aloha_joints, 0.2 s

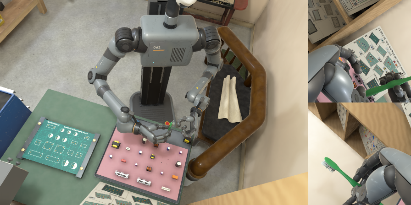R joints 5 38 -14 118 114 -37 19, 505 -40 231, -21 98 2, 97 20 12, 7, tips 17 34 123, 25 59 124, 6 57 125, -13 55 120. L joints -12 31 -34 128 9 -18 110, 487 30 177, 27 -96 0, -94 -26 22, 13, tips 17 -26 107, 26 -67 108, 6 -44 74, -13 -40 66. Torso joints 655. Base. Camera 863 -225 1164, -48 13 -87, 11 99 8
[-0.207, 0.533, -0.585, 2.238, 0.149, -0.308, 1.919, 0.14, 0.017, -0.026, 0.107, 0.026, -0.067, 0.108, 0.006, -0.044, 0.074, -0.013, -0.040, 0.066, 0.089, 0.659, -0.241, 2.060, 1.984, -0.639, 0.331, 0.07, 0.017, 0.034, 0.123, 0.025, 0.059, 0.124, 0.006, 0.057, 0.125, -0.013, 0.055, 0.120, 0.655, 0.000, 0.000, 0.000]

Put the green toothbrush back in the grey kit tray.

[-0.166, 0.379, -0.640, 2.175, 0.048, -0.378, 1.910, 0.13, 0.017, -0.026, 0.107, 0.026, -0.066, 0.108, 0.006, -0.044, 0.074, -0.013, -0.040, 0.066, 0.089, 0.657, -0.242, 2.058, 1.984, -0.639, 0.328, 0.00, 0.020, 0.062, 0.111, 0.024, 0.041, 0.118, 0.006, 0.047, 0.120, -0.013, 0.052, 0.119, 0.657, 0.000, 0.000, 0.000]
